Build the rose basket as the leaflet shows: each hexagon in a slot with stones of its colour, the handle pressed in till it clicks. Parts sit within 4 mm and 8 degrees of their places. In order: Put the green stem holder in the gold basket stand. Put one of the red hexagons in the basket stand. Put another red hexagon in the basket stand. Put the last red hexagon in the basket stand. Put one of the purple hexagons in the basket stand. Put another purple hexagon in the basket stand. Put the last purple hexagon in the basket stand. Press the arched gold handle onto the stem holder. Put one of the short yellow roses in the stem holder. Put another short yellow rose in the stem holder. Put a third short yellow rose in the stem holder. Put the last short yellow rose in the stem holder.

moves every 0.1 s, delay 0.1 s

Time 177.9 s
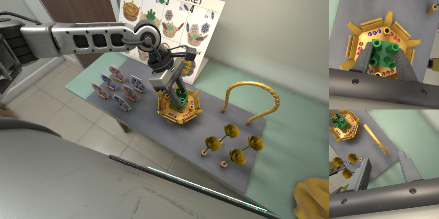C560 R578550296472585545585500552050e624534213 L510603317545586476454500411040e415550315 E519560

L500505500
L500505500e500498501
L500505499
L500504500
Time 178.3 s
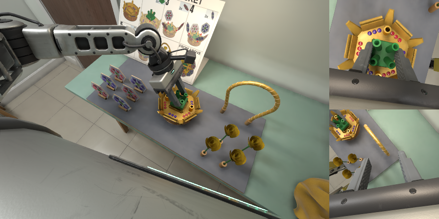C560 R578550296472585545585500552050e624534213 L510605317545586476454500411040e415550316 E519560

L500505500
L500505500
L500505500
L500505500
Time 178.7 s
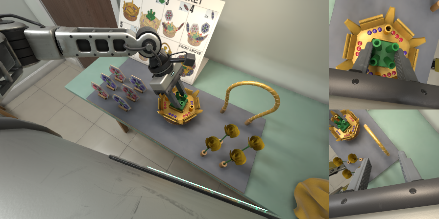C560 R578550296472585545585500552050e624534214 L510607317545586476454500411040e416551315 E519560

L500505500
L500503500500499500500
L500501500500497500500
L500501500500496500500
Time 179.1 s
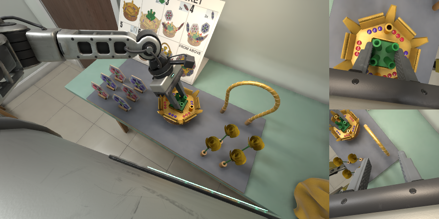C560 R578550296472585545585500552050e624534214 L510609317545586477455499410041e416552315 E519560

hold
hold
L500501501500498500512
hold
hold
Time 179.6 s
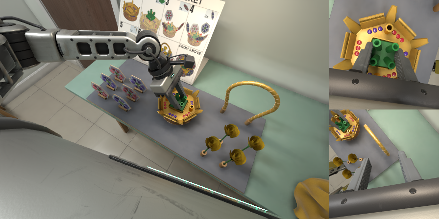C560 R578550296472585545585500552050e624534214 L510609317546586478457500410052e415552315 E519560

hold
hold
hold
L500490500
